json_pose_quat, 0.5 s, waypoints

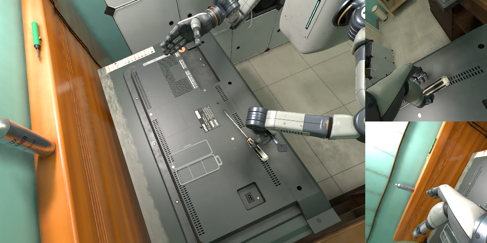R 514 -19 421, 62 78 12, 78 -58 -25, 96, tips 15 -12 123, 21 106 124, 4 106 125, -13 107 122, -28 104 102. L 363 282 101, 33 12 -94, 93 14 34, 39, tips 15 -21 124, 21 -75 125, 4 -75 125, -12 -75 122, -28 -77 109. Camera 620 459 917, -3 -43 -90, -92 37 -15
{"right": {"position": [0.514, -0.019, 0.421], "rotation": [0.407, -0.629, -0.211, -0.628], "gripper": 0.096, "thumb": [0.015, -0.012, 0.123], "index": [0.021, 0.106, 0.124], "middle": [0.004, 0.106, 0.125], "ring": [-0.013, 0.107, 0.122], "little": [-0.028, 0.104, 0.102]}, "left": {"position": [0.363, 0.282, 0.101], "rotation": [0.089, 0.636, 0.751, 0.153], "gripper": 0.039, "thumb": [0.015, -0.021, 0.124], "index": [0.021, -0.075, 0.125], "middle": [0.004, -0.075, 0.125], "ring": [-0.012, -0.075, 0.122], "little": [-0.028, -0.077, 0.109]}}

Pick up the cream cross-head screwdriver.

{"right": {"position": [0.514, -0.018, 0.421]}, "left": {"position": [0.370, 0.283, 0.080], "rotation": [0.080, 0.638, 0.753, 0.142], "gripper": 0.040, "thumb": [0.015, -0.020, 0.124], "index": [0.021, -0.074, 0.126], "middle": [0.004, -0.074, 0.125]}}
